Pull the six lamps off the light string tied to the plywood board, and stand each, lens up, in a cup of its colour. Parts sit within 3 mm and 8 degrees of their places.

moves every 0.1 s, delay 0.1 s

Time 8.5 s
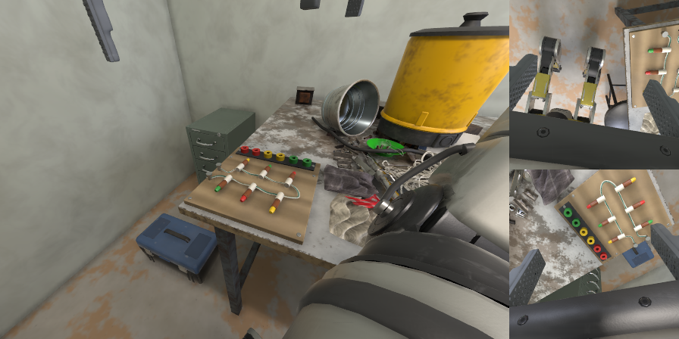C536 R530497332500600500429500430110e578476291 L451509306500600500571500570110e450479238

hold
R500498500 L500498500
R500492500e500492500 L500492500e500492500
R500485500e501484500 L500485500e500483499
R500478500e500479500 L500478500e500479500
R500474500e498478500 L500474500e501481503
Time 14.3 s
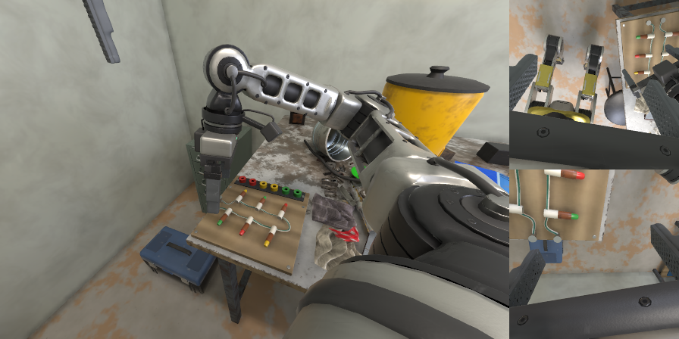C536 R486567323487598488497488401110e559537344 L451509306500600500571500570110e450479238

B500500443
R501500500 B500500435
L501500500 B500500432
R501500500 B500500432
B500500437
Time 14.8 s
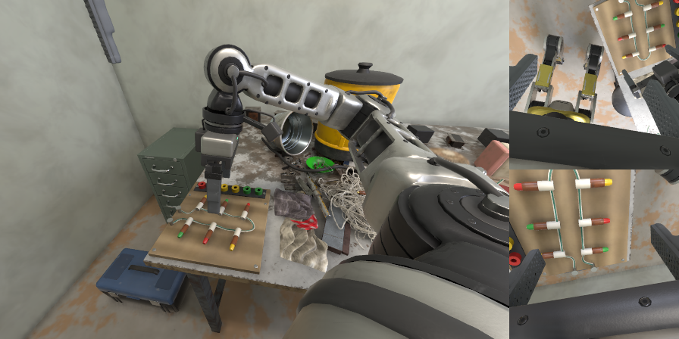C536 R486567323487598488497487401110e560537344 L451509306500600500571500570110e450479238

B500500445
R499500500 B500500457
L499500500 B500500471
R499500500 B500500486
R499500500 L498500499
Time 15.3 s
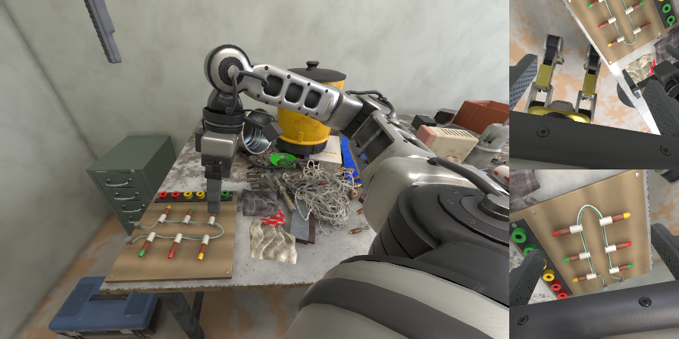C536 R486567323487598488497487401110e559537344 L451509306500600500571500570110e450479238

hold
hold
R500500500
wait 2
R500500500500502499460 L500500500500500500460
R500500500500505499460 L500500500501501500460
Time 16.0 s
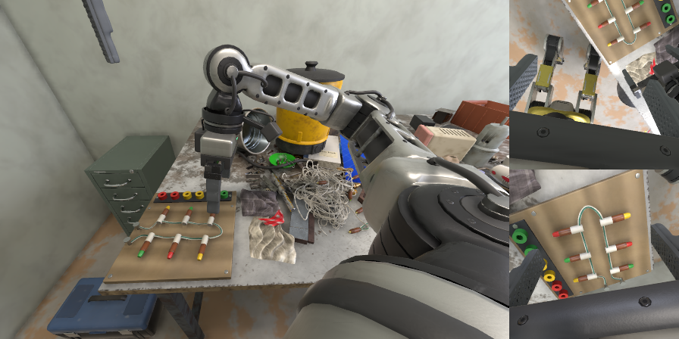C536 R486567323487598488496487401110e559537344 L451509306500600500571500570110e450479238

R500500500501511498460 L500500500502502501460e494498495
R500500500502516497460 L500500500503503502460e492497493
R500500500502521495460 L499500500504505502460
R500500500502526494487 L500500500505506502481
R500500500503532493500 L500500500507506502500e490494486
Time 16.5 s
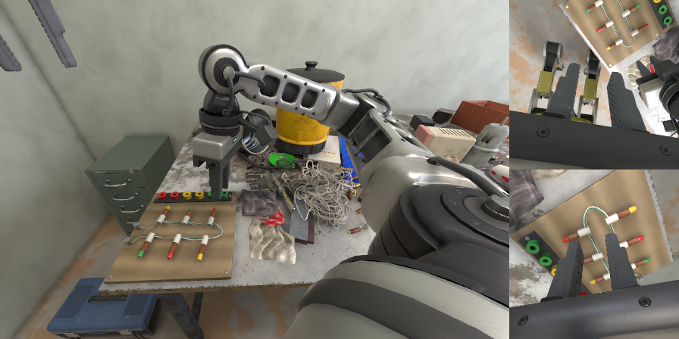C536 R486567323491599494467491406022e556536345 L451509306498600506575498566022e447476233

R500500500503537492500e485491502 L500500500508507502500
R500500500503541491500e485484501 L500500500508508503500
R500500500504545490500e485477500 L501499500508509503500
R500500500504547489500e483473498 L501500500508509503500
R499500500504547489500e484477498 L500502500508509503500e487497484
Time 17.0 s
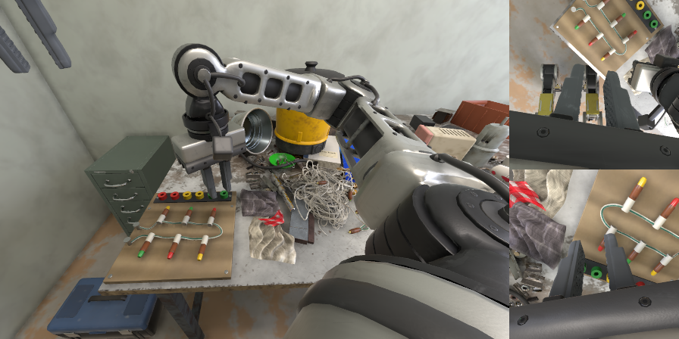C536 R486567323507600502411507455022e547526345 L451509306495598521585493553022e442473224

R498501499504547490500e485478496 L501505499508508503500e482500485
R498503499504547490500 L502508499509508503500
R497503499504547490500e486491498 L504511499509509503500
R497504498504547490500 L506515500508509503500
R496505498505547490500 L506520500508508503500
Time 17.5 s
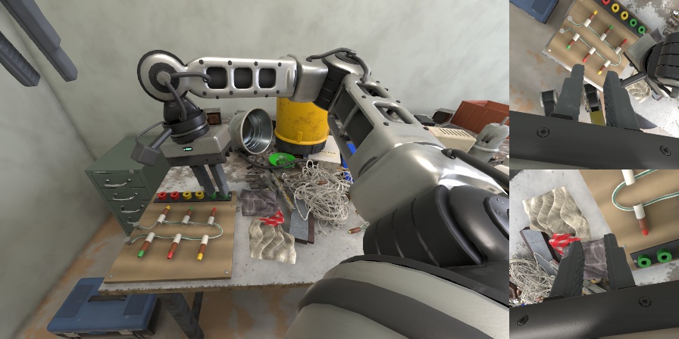C536 R485568322526596493413526541022e539519344 L452514305494592538593491537022e434472215

R496507498504547489500e492497499 L507523499508508503500e486503488
R495507498504547490500 L509527498509509503500e484505491
R495507498505547490500 L510531498509509504500e488504492
R495508497504547490500 L511533498508509504500e495501494
R495508498504547490500 L510533498508508503500e500499496
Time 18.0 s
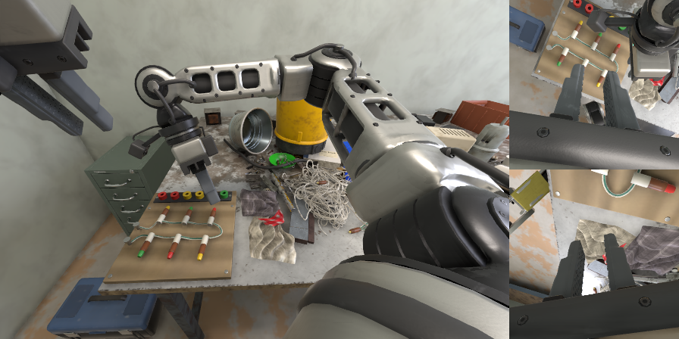C536 R482572321531591474485532594022e537518344 L457528305495584553598493520022e429473211

R495508498504547489500 L510534498508508503500e501499499
R495508498504547489500 L511534498508509503500e498502504
R495508498504547490500 L511535498507508503500e496504509
R495508498505546490500e514504501 L511535498506507502500e496506514
R495508498504543490500e513504501 L510534498506506502500e497507518
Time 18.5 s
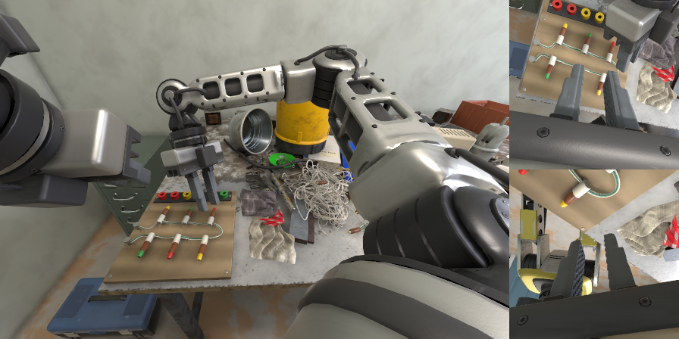C536 R479577320517589458569519570022e542519344 L463547303500576565600497504022e428475214

R495508498503540491500 L510534499505505502500e498509522
R496508498503535492500 L511534499503503501500e497513526
R496508498503529493500 L510534498503502501500e493519529
R496508499502523495500 L510533498
R496508498501517496500 L510533499501501500500
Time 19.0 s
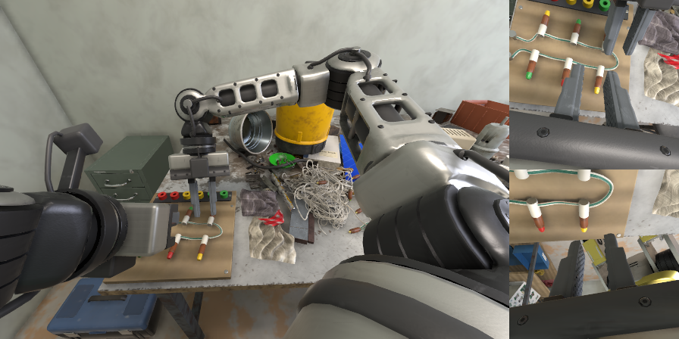C536 R477581319502590457599503512022e547519344 L469567302503571570600500496022e425483228

R497508499501512497500 L510531499
R497507499501507498500 L508528499
R498506499 L507523499
R498505499 L505520500
R499504499 L504516500
